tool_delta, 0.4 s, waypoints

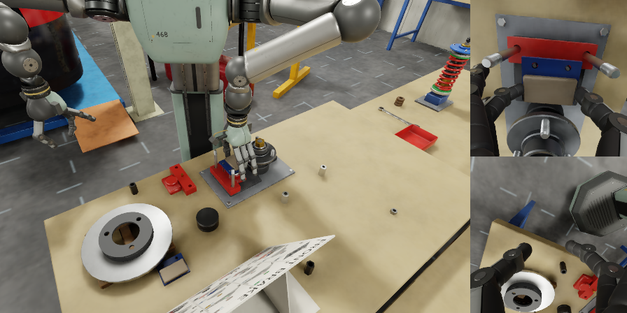R -510 515 647, -1 100 0, 42 0 91, 41, tips 0 -30 145, 23 102 129, 0 29 146, -23 103 129. L 6 615 662, -3 100 -5, -57 2 82, 60, tips 0 40 145, 23 -78 145, 0 -37 147, -23 -78 145. Base. Camera 707, 1 67 74, 100 -1 0

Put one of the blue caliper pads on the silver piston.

R500500500500500500499t500500500i500500500m500500500r500499500 L499500516500500500485t500479496i500500500m500531492r500500500 B500500500
